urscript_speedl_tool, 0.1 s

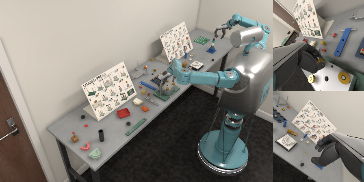R 741 1091 2047, 0 100 0, -75 0 66, 29, tips 15 25 124, 23 69 125, 7 69 125. L 205 1301 1621, 0 100 -1, 93 0 37, 12, tips 19 -35 123, 24 -63 125, 4 -62 124. Base. Camera 1388, 0 64 76, 100 0 0

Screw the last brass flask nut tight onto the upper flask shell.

speedl(in_tool([0.000, 0.000, 0.000, 0.00, 0.00, 0.00]), a=5) # right
rq_move(178) # right
set_thumb([0.000, 0.000, 0.000]) # right
set_index([0.000, 0.000, 0.000]) # right
set_middle([0.000, 0.000, 0.000]) # right
speedl(in_tool([-0.004, -0.003, 0.001, -0.01, 0.04, 0.67]), a=5) # left
rq_move(255) # left
set_thumb([0.000, 0.000, 0.000]) # left
set_index([0.000, 0.000, 0.000]) # left
set_middle([0.000, 0.000, 0.000]) # left
set_base([0.000, 0.000, 0.00])
